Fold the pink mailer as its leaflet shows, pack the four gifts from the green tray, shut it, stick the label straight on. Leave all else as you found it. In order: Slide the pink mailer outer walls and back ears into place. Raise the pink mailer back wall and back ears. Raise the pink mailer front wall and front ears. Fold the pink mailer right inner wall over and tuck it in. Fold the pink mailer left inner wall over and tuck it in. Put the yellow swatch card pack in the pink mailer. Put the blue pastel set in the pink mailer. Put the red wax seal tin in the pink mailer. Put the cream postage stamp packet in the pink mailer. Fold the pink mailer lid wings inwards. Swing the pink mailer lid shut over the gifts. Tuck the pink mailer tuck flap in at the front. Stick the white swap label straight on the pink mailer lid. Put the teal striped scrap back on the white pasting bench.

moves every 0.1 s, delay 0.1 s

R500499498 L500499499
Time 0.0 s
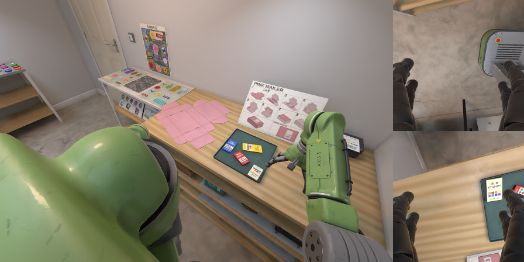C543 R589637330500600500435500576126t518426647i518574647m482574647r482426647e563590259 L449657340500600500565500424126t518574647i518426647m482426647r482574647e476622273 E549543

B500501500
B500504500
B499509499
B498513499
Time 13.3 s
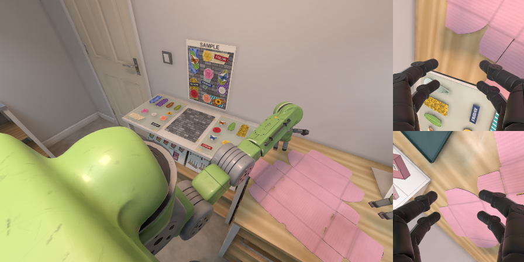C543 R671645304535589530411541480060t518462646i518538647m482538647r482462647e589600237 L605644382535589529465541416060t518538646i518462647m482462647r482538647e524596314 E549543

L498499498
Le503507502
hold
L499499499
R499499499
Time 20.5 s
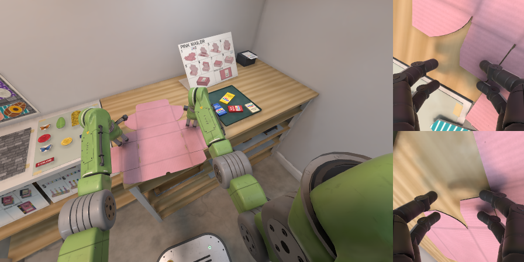C550 R493656401486589543485541410060t518462646i518539647m482538647r482462647e524612302 L402656371486589543565542437060t518538646i518462647m482462647r482538646e431609272 E481550

B476440543
Lr500514500 B477443541
B479449537
B482456532
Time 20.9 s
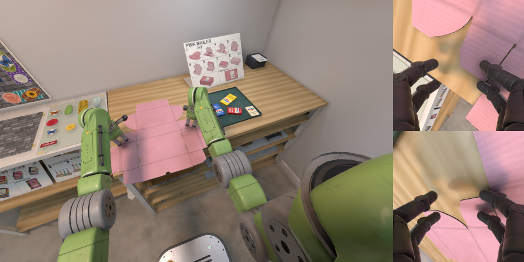C550 R493656401486589543485541410060t518462646i518538647m482538647r482462647e524612302 L401656371485589543565542436060t518538646i518462647m482462647r482538646e431609272 E481550

Lr500514501 B485465526
Lr500513501 B489475519
Ri500511501 B494485511
hold
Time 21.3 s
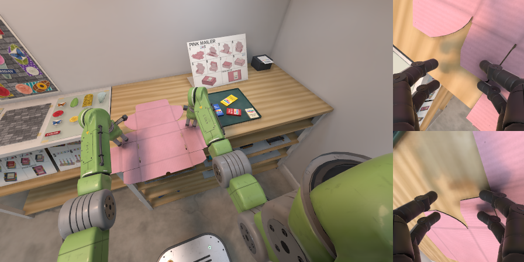C550 R492656401486589543485541410060t518462646i518538647m482538647r482462647e525612302 L401655371485589543565542436060t518538646i518462647m482462647r482539647e432609271 E481550

hold
hold
Lr500512501
Lr500511501
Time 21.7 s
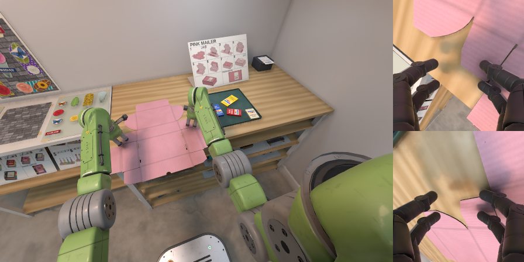C550 R493656401487589543486541410060t518462646i518539647m482538647r482462647e526612302 L402655371486589543565541437060t518538646i518462647m482462647r482540647e434609271 E481550

hold
Ri500510500 Lr500511501
Lr500510501
hold
Ri500510501
R500497500500500500500 L500497500
R500490500 L500490500r500509500
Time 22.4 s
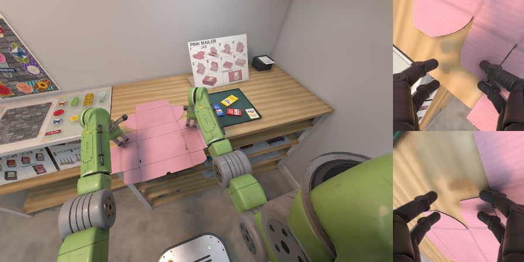C550 R493656401486589543486541410060t518462646i518538646m482538647r482462647e526612302 L402655371486589543565541437060t518538646i518462647m482462647r482539647e433609271 E481550

R500488501 L499488501r500507500
R501491505i500504500 L498493503r500503499
R502498510500500501500i500502500 L496498505500499500500r500501500
R503501514i500497499 L494502507500498500500r500496500
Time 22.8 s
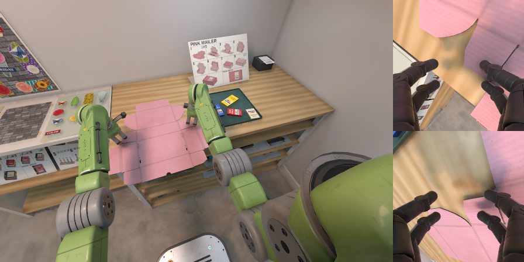C551 R494653401487589543486541410068t518462646i518546648m482538647r482462647e526610303 L401652371486589543565541436060t518538646i518462647m482462647r482546647e433607271 E481550

R503504512i500493499 L494505506r500493500
R502510506501500501500i500493499 L497511503r500493499
R501511500i500495500 L499511500r500495499
R501506498i500497500 L500506498r500497500
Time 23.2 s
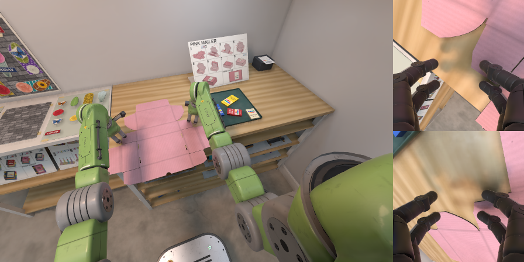C551 R494654407486589542486541410064t518462646i518542647m482538647r482462647e526609307 L399654374485589542566541437060t518538646i518462647m482462647r482542647e432606274 E481550

L500504498
R500503500
R500503500i500502501 Lr500503501
R499503498 L501503499
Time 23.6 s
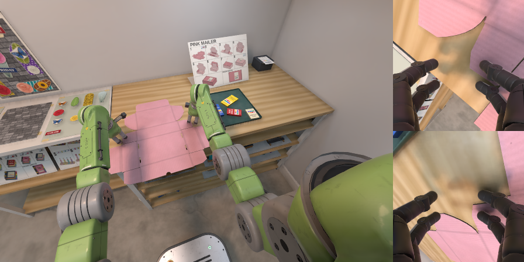C550 R494656407485589543486541410058t518462646i518536646m482538647r482462647e526610307 L399656375485589543566541438060t518538646i518462647m482462647r482536646e432607275 E481550

R497503493i500503501 L506503496
R497502487 L510503492r500504501
R500502481i500507501 L511502488500501500500r500507501
R503501481500501500500i500508502 L509501488500502500500r500509502
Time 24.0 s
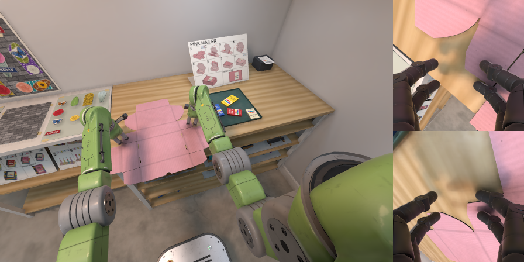C551 R494656404486589543486541410055t518462646i518533646m482538647r482462647e526611304 L401656373485589543566541437060t518538646i518462647m482462647r482532646e433608272 E481550

R503501488i500509502 L505501492r500510502
Ri500510501 Lr500511501
Lr500511501
Ri500510501 Lr500511501
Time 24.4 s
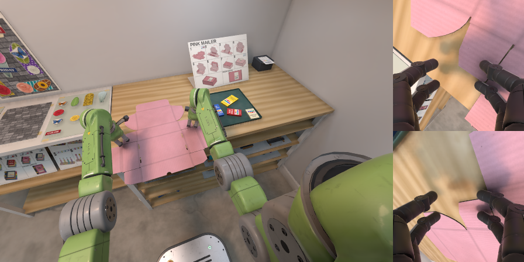C550 R495656400486589544485542410057t518462646i518535647m482538647r482462647e527613301 L403656370486589543565541436060t518538646i518462647m482462647r482535647e434609270 E481550

R500500499i500510501 L501501499r500511501
R500493500i500510501 L499494500r500512501
R497487497498499500500i500510500 L498486500500497496500
R490485486495495497500i500505500 L498482500498491488500
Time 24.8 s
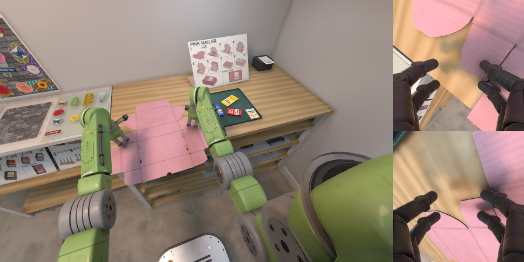C551 R495654400486589543486541410065t518462646i518543647m482538647r482462647e527613301 L402654370486589542566540436060t518538646i518462647m482462647r482543648e434608270 E481550

R482488474492491495500i500496499 L498482500496485481500r500498499
R476493465491490495500i500493499 L497484499495481476500r500493499
R472497459491490495500 L497485498494480473500r500493499e478480518
R469499456491490494500i500497500e487491490 L496486498493478471500r500495500e475488518
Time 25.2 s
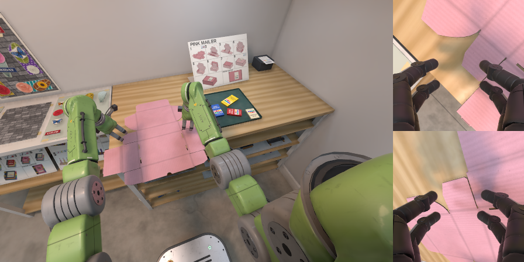C551 R486650388487594531499531405062t518462646i518540646m482538647r482462647e524608300 L402647370504593536587514453060t518538646i518462647m482462647r482542647e429599275 E481550

R468501454490490494500e485489490 L495487499493477470500e473492516
R468503454490490494500e485490491 L495488499493476469500e473491512
R469505454490490494500e485492493 L496490498493476469500e474495507
R471507456490491495500e484493494 L496491497494476469500e476498503
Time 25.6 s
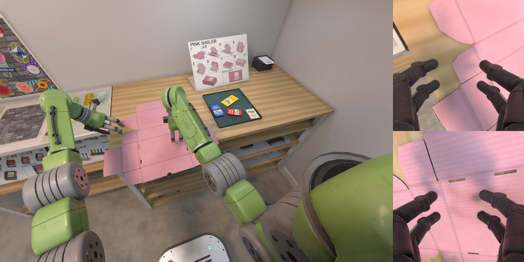C551 R473652369492598517516518403060t518462646i518538646m482538647r482462647e519606294 L401643370534588532594468487060t518538646i518462647m482462647r482538647e418595281 E481550

R474510461490491495500 L497493497494477470500e479502500
R478513467490490495500 L498493497494478471500e482505497
R484516476492492496500 L498495498494479472500e486508493
R492517488495496498500 L499497498495480475500e489508492
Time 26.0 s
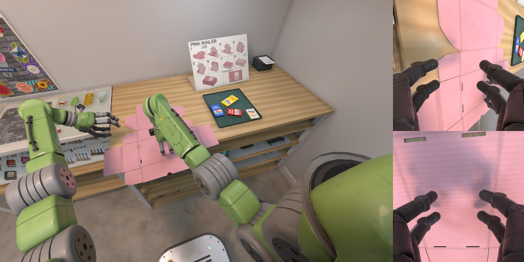C551 R463656355498600504528504404060t518462646i518538647m482538647r482462647e513603292 L400639370555574539574435517060t518538646i518462647m482462647r482538647e410595281 E481550

R499515496 L500498498496485480500
L501498498498492489500
R503507498500500500500
hold
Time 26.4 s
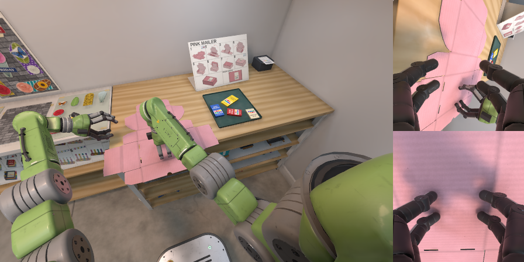C550 R461660352500600500532500405060t518462646i518538646m482537646r482462646e511604294 L400638370565558549547419535060t518538646i518462647m482462647r482538647e406597279 E481550

R502507499
Ri500500501
hold
L502500500
Rm500501501r500500501
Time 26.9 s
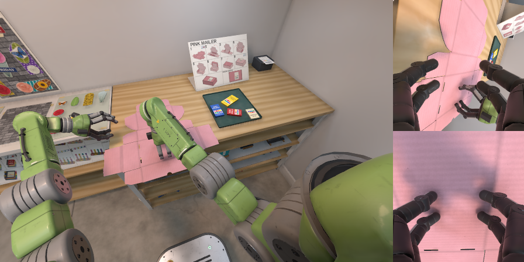C550 R461660352500600500532500405060t518462646i518538646m482538646r482462646e510604293 L400638370565559548547419535060t518538646i518462647m482462647r482538647e406598278 E481550

hold
hold
R503508497507499502500 L500517500
R504508496514499504500r500499501 L500533500500499500500
R504508496514499504500i500499501 L501533500
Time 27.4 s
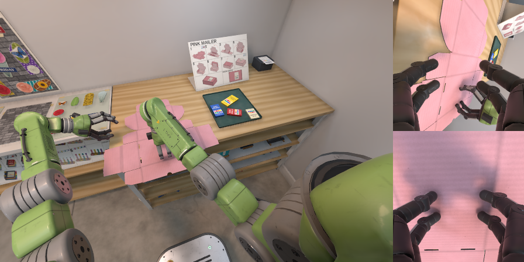C550 R461659352498600504532504405061t518462646i518539646m482538646r482463647e512605291 L400641370565559548547419535060t518538646i518462647m482462647r482538647e406598279 E481550

R504509497511499503500 L504524501
R503509499507499502500 L509513503502500498500
R503509500504500501500 L515504505504502495500
Rm500502501 L523500507505503493500
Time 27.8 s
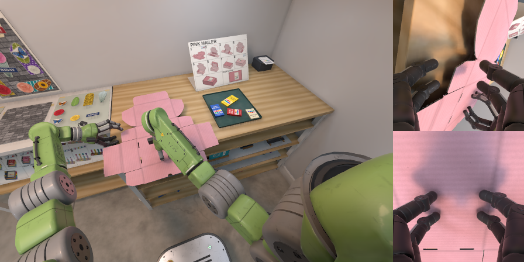C550 R461659352493598520532521408060t518462646i518538646m482537647r482462647e517611284 L401652371566557549545418534060t518538646i518462647m482462647r482538647e406603280 E481550

L531499508505504493500e510510502
R502509501499500500500e501502500 L535499509
Rm500502501e500499501 L535499510502502499500e518511501
Ri500499502 L532497510504507501500
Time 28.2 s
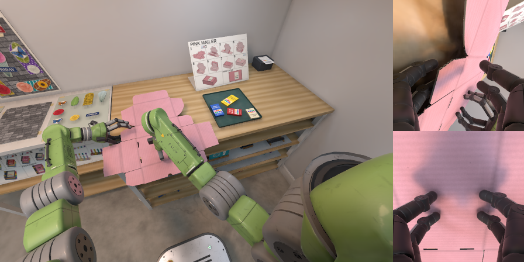C550 R461659352493598520532521408060t518462646i518538646m482537647r482462647e517611284 L413651374573548549539412527060t518538646i518462647m482462647r482538647e410606281 E481550

R503510500500500499500r500499500 L527499507507513504500
R502510501499500499500 L520501502517518510500
R502510501498500499500i500499501 L513504496527522516500
R502510501497500499500m500503500 L508505492531524518500
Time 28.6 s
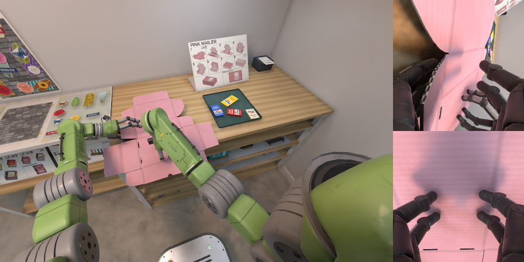C550 R461659352494598519532520407060t518462646i518538647m482537647r482462646e516610284 L424651376577547542550413507060t518538646i518462647m482461646r482538647e414606285 E481550

R502510501496500499500 L507505492532525518500
R502510502495500498500 L506503491529522516500
R502510502493500497500m500501500 L505499490526518514500
R502511501491500497500m500499499 L503497490526517514500i500505500m500496501
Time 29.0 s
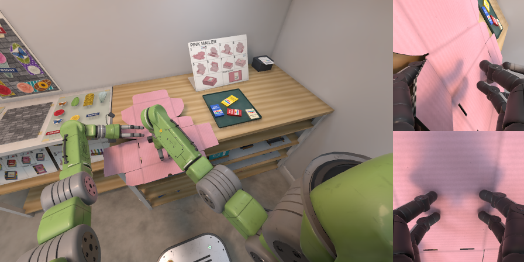C550 R461659352496599513532514406060t518462646i518539647m482540647r482462646e514608287 L427653373578550537562438452065t518538646i518458647m482465646r482538647e416611283 E481550

R503511500491500497500m500498500r500498502 L503497489527518514500i500509500m500498500
R503510499492500497500t500498501i500497500r500497502 L503497489529518514500i500512500
R503509499494500498500 L503498490529518515500i500513500
Rt500498501i500497499r500497502 L503499490529518515500i500514499
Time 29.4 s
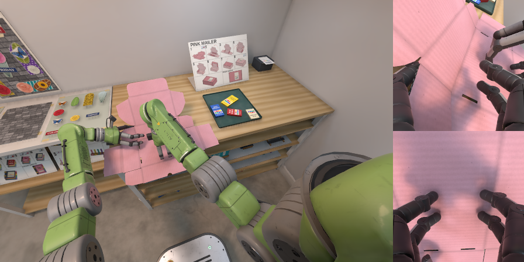C550 R461660352499600503532503405060t518463646i518539648m482538647r482463646e511604292 L428653367577551538555477420068t518538646i518454647m482462647r482538647e418618277 E481550

Rr500496502 L503500491527517514500i500515499
Rt500497501 L505499491520512511500i500516499
Rr500497502 L506498492513508507500i500516499
Ri500501500 L506501495507505504500i500516499
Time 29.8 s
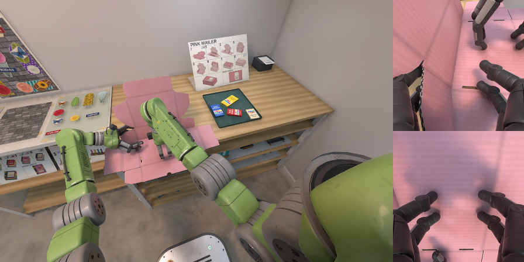C550 R461660353499600502532502405058t519462647i518537647m482538647r482462646e511604292 L428654363576551540537518409065t518538646i518457647m482462646r482538647e420623272 E481550

L505505498503503503500i500516498
Rm500501500 L504508499i500516498
Rt500501499i500502500m500501500 L504510499i500516498
L503510500
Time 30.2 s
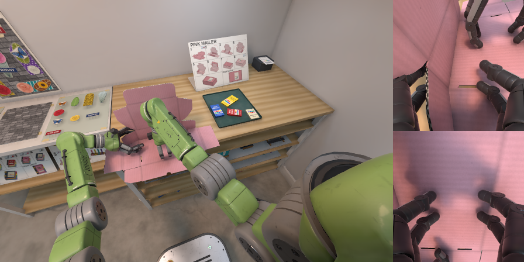C550 R461660353499600501532501405060t519460647i518536646m482537646r482460647e511604293 L429655362576550542533525409062t518538646i518460647m482462646r482537646e421625270 E481550

Rm500502500r500500501 L502510500500501502500
Ri500504501
Rm500503500r500501500 L502510499i500507499r500501501
Ri500505501m500503501
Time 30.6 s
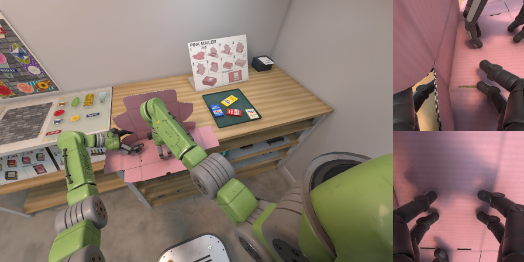C550 R461660353499600501532501405058t519462646i518536646m482537646r482460647e510604294 L428655363576551541532525409055t518538646i518467646m482462646r482538646e420625272 E481550

Rm500503501r500501500e499511501 Li500505499e502503498
Ri500505501m500503501r500502500e499520501 Li500504500r500501502e502502498
Ri500505501
Ri500506501 Li500503500r500502502
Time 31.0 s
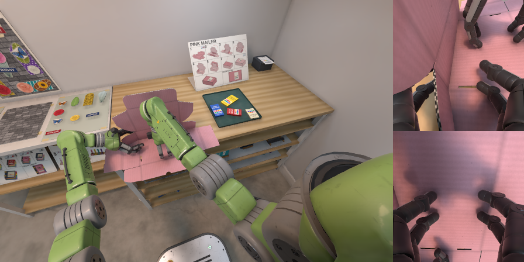C550 R461659353499600501532501405059t519462646i518536646m482537646r482460647e510606295 L429654363576551540532525409056t518538646i518466646m482462646r482537646e420624272 E481550

Rm500504501r500503500 Li500503500
Li500502500
Ri500507501
Rr500503500 Li500502500
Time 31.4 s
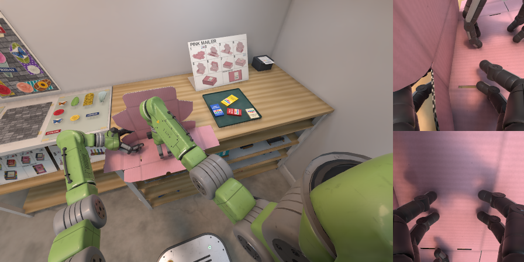C550 R461659353500600500532500405059t519462646i518537646m482537646r482461647e510607295 L429654363576551540532525409059t518538646i518464646m482462646r482537646e420623272 E481550

Rr500504500 Lr500503502
Rm500504501
Ri500507501
hold
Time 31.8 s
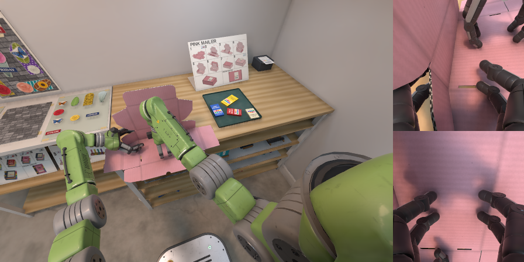C550 R461659353500600500533500405060t519462646i518537646m482538646r482461647e510607295 L429654363576551540532525408060t518538646i518462647m482462646r482537646e420623272 E481550

Ri500508501r500504500 Lr500504502
R503505498
R510495501503500501500r500504500 L502511500496500499500
R519484506507501502500i500506501m500504501 L502512501492500498500r500504502
R530479513509501503500i500499500m500501500r500499500 L502512500
R538482517510501503500i500495499m500498499r500498500
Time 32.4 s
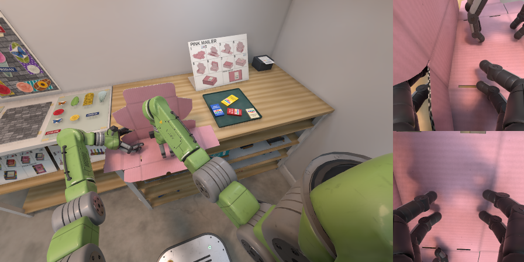C550 R465656354498600505532505405066t519462646i518544647m482541647r482464647e513608292 L429654363577552537532518407061t518538646i518462647m482462646r482537646e420621274 E481550

R543488519511501503500i500494499m500497499 Lr500504502
R546494521511502503500
R547498522510502503500r500499500 Lr500505502
R546501522510501503500
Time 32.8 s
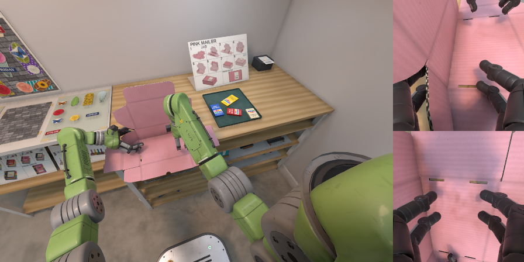C550 R479650361494598519530520407062t519462646i518539646m482539647r482463647e524612286 L428654363577552536532517407061t518538646i518461647m482462646r482537647e419621274 E481550

R545503522510501502500
R543504521509501502500 Li500506499
R539504520508501502500 Lr500506501
R534504521507501502500 Li500507499
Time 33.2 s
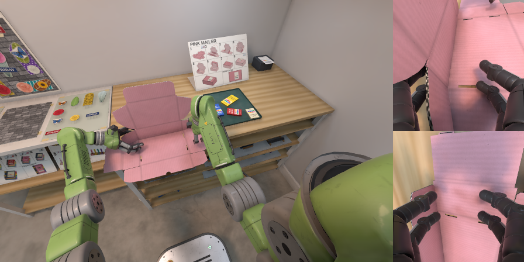C550 R501651372489593534527536411061t519462646i518538646m482539647r482462647e533617282 L428654363577552536532517407061t518538646i518461647m482462646r482537647e419621274 E481550

R521504531504501501500
R506504541
R487505534e491492529 Li500507500
R473506516e488495516 Lr500506502
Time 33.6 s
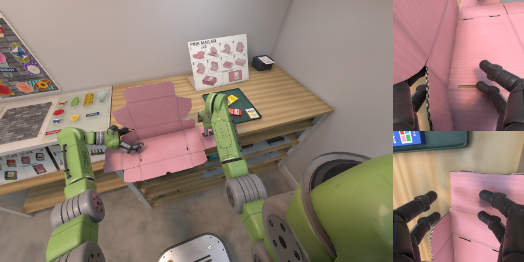C550 R510652383488591540525542413061t519462646i518538646m482539647r482462647e534618289 L428654363577552536532517407061t518538646i518461646m482462646r482537646e419621275 E481550

R472504494e491501498 Li500507500r500506502
R480501477e497506483
R492499465501500500500e503508472
R499498460e507506465 Le502505497
